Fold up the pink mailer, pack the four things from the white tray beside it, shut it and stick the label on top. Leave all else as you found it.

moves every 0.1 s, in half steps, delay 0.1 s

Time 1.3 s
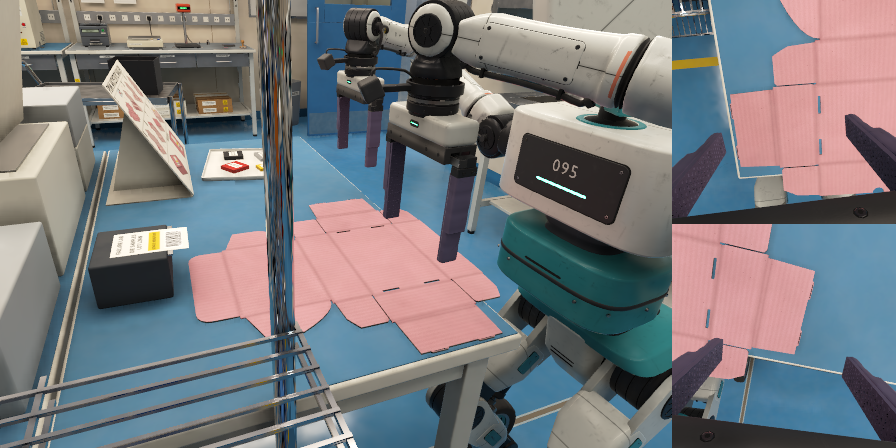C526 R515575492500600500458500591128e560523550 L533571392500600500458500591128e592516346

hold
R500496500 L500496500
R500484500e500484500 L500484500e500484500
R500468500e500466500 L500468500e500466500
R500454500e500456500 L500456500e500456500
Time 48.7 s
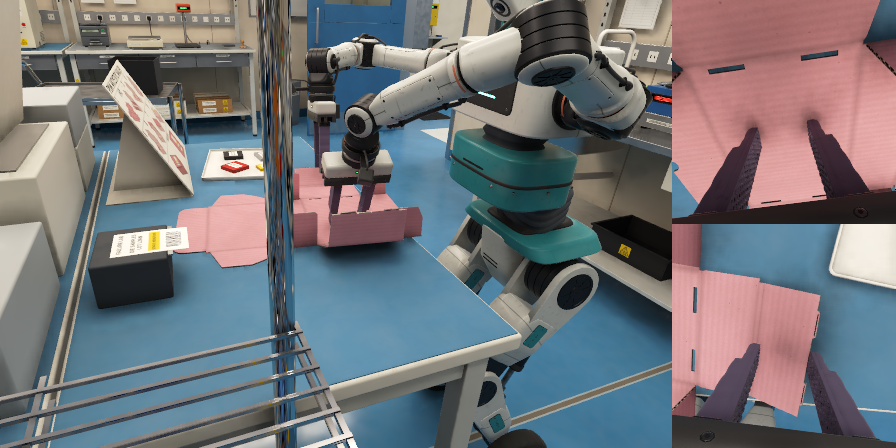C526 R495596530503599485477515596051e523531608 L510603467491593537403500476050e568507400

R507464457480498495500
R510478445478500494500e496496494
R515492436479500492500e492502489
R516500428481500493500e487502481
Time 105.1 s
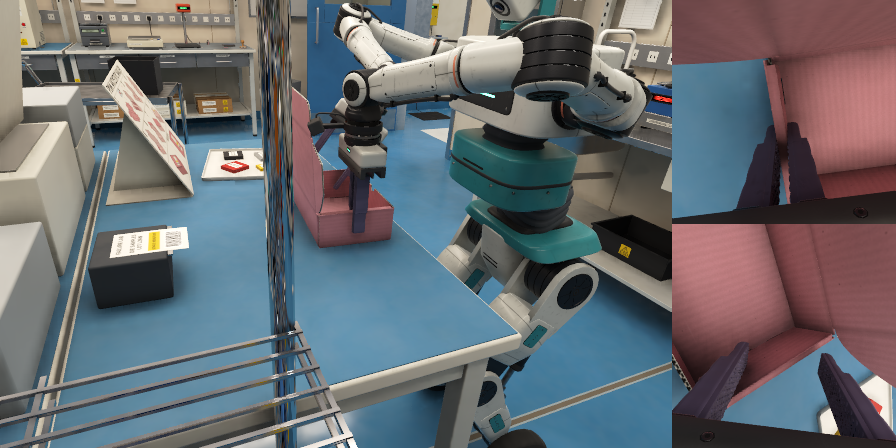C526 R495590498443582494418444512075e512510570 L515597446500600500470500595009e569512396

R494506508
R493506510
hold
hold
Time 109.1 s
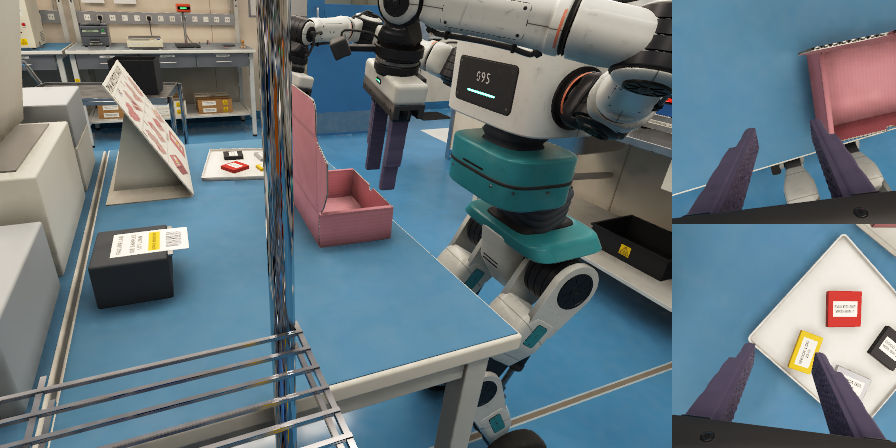C526 R463580542479598495434490575061e523516605 L523561423494598518472481594056e594507381

R470508530491518491500 L508486460506502501500
L501496487503500499500
hold
hold
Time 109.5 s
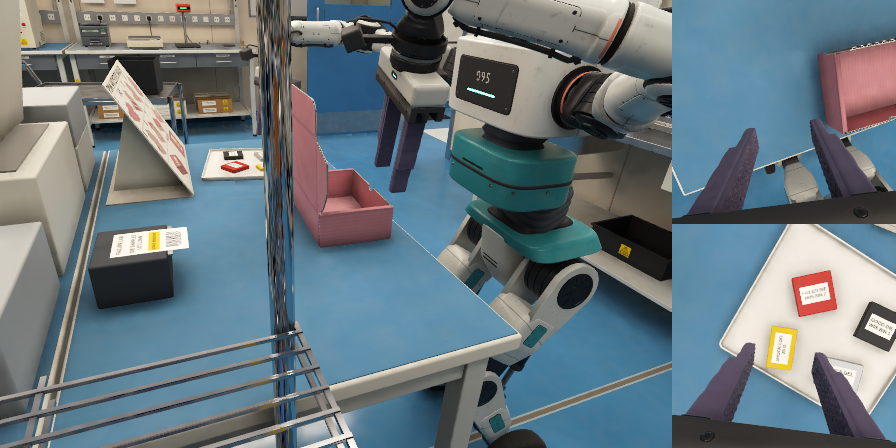C526 R456582550487599490446502584061e523519605 L525557413493596525473474593056e600509377

hold
R500502500
hold
R500502500
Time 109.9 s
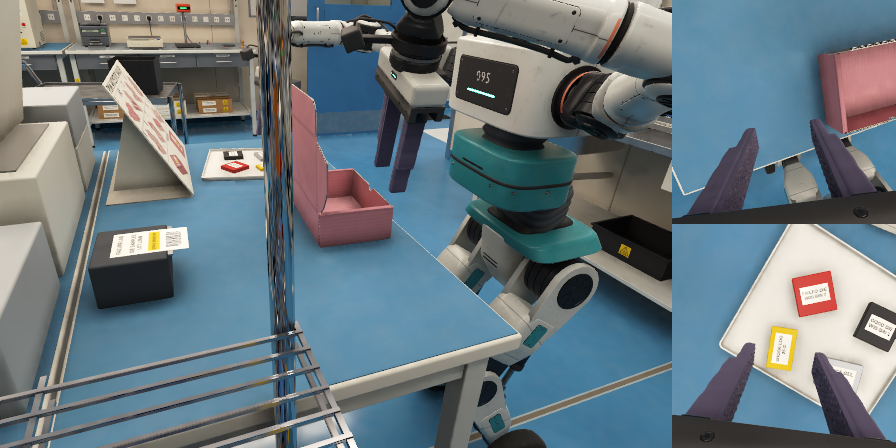C526 R456582550486598490446501584061e523519606 L525558413493597525473474593056e600509377

hold
hold
R503532499
R503562499502502501500
R504574502
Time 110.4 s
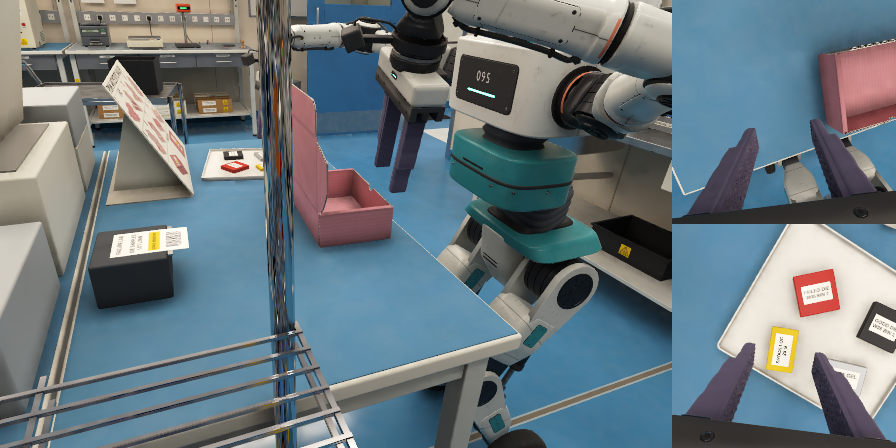C526 R456587550486599491446500584061e523520606 L525557413493597525473474593056e600509377

R502570501
R503558499
R500544500
R500524500
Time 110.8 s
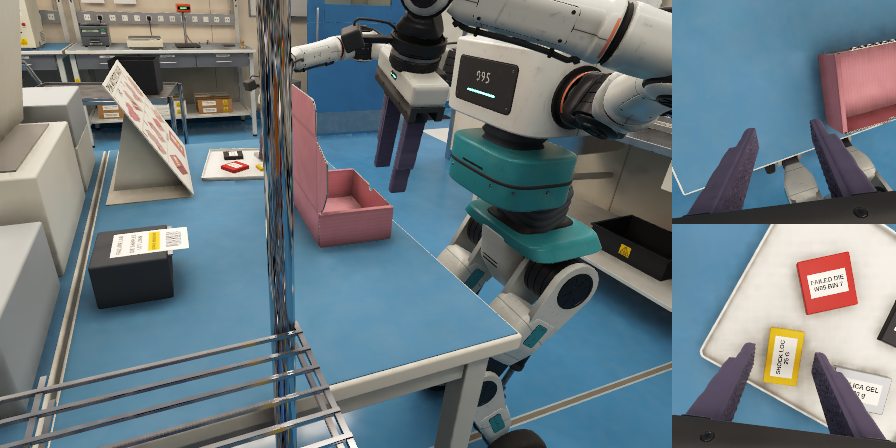C526 R457601550485599491447500585061e522525606 L525558413493597525473474593056e600509377

hold
hold
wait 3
R500498500
hold
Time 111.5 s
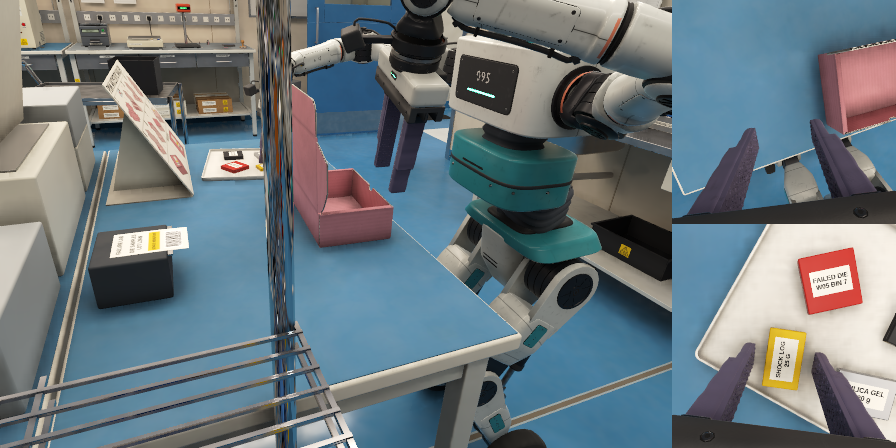C526 R457603550485599491447500585061e522526606 L525558413493597525473474593056e600509377

hold
hold
R500500500500500500470
hold
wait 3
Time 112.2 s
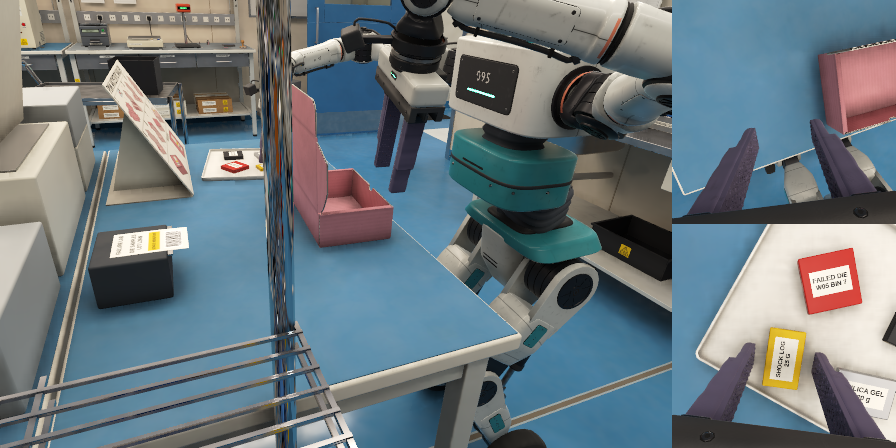C526 R457603550485599491447500585050e522526606 L525558413493597525473474593056e600509377

hold
hold
hold
R500500500500500500493
R500500500500500500504
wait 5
R500448500e503476499
R508404497500502500500e511460505
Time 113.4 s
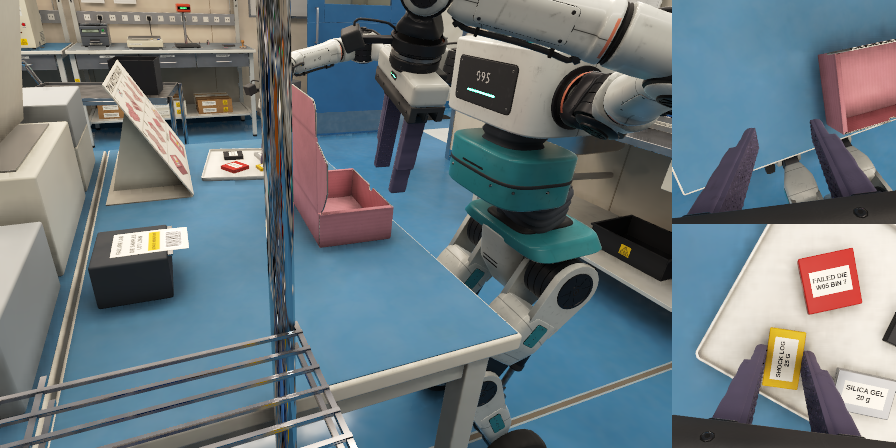C526 R457602550486599491447500585037e522526606 L524558413493597525473474593056e600509377

R547418485500504500500
R586456472501506498500
R605478465501508498500
R610486459501508498500
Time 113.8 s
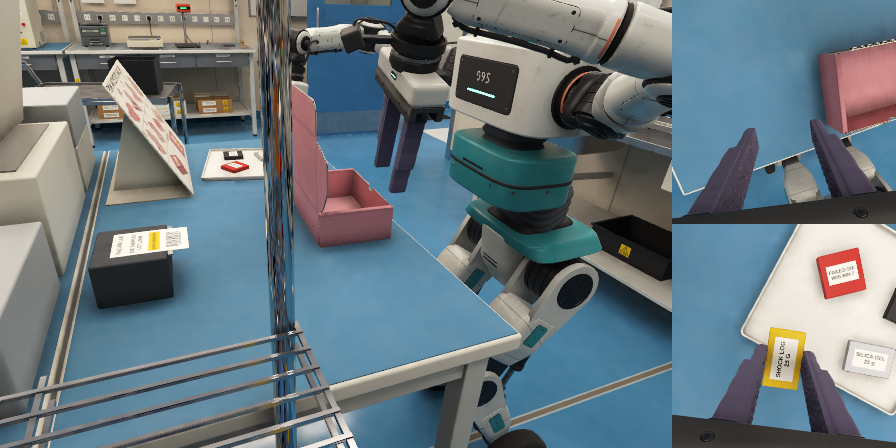C526 R469586546484598492450499587037e526520610 L525558413493597525473474593056e600509377

R606488448499508497500
R599486436499508497500e492476483
R584488420499508497500e477466456
R567486405501508498500
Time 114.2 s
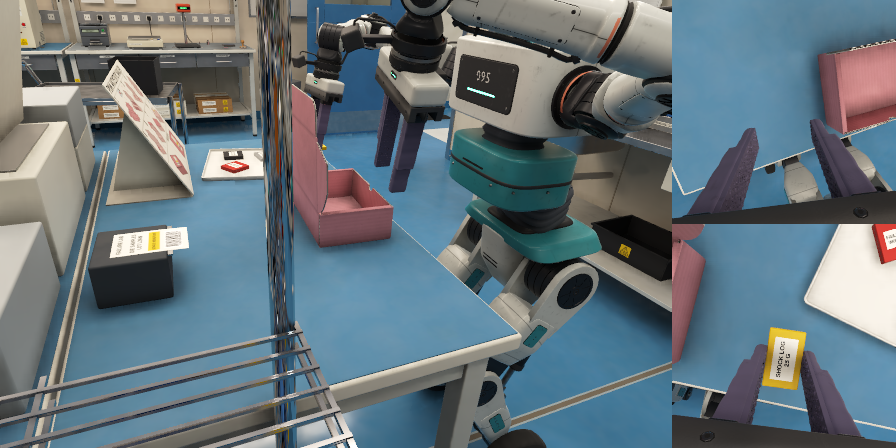C526 R491583533484598493456499590037e527517610 L525557414493597525473474593056e600509377

R547486392499508497500
R529486386498510499500
R511488383498508499500e466470389
R497492384498508499500
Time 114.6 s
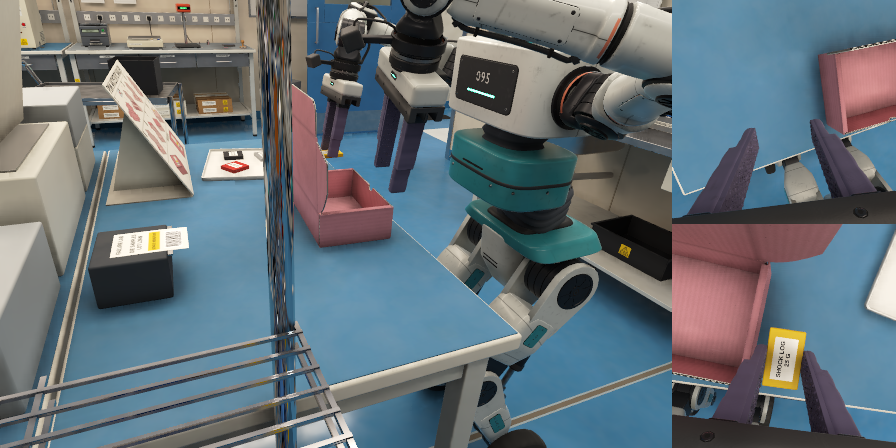C526 R500580509484599495462499593037e518509591 L525558413493597525473474593056e600509378

R485506387497508501500
R479530399497506501500
R478568434497504501500
R480598468
